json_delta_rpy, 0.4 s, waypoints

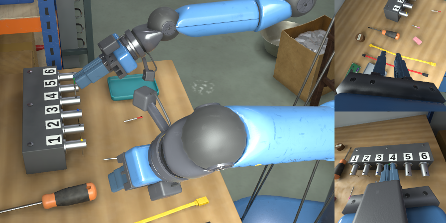R 595 -240 96, 88 2 -47, 3 -100 0, 4. L 614 151 174, 31 -56 -77, -95 -18 -26, 24. Camera 759 638 710, -31 -72 -62, -93 37 4

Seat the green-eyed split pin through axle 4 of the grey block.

{"right": {"position": {"x": 0.0, "y": 0.1, "z": -8.0}, "rotation": {"roll": 0.3, "pitch": -0.2, "yaw": -0.2}, "grip": 0.00}, "left": {"position": {"x": -0.1, "y": -0.1, "z": -0.5}, "rotation": {"roll": 0.7, "pitch": -0.2, "yaw": -0.6}}}
